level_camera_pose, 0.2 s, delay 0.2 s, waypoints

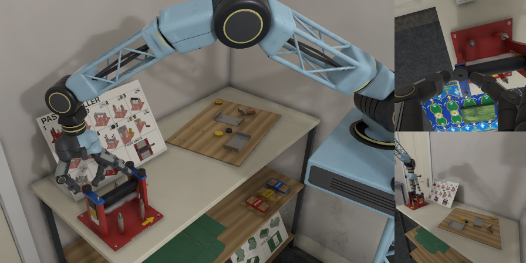R -322 683 837, 0 100 0, 85 0 53, 32, tips 0 -29 176, 30 120 161, 0 26 178, -30 121 160. Camera 1707, 0 52 85, 100 1 0
R419671459500600500585500553032t500500500i500500500m500500500r500500500

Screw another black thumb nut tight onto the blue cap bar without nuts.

R420672459500600499528501596032i500505496r500503498
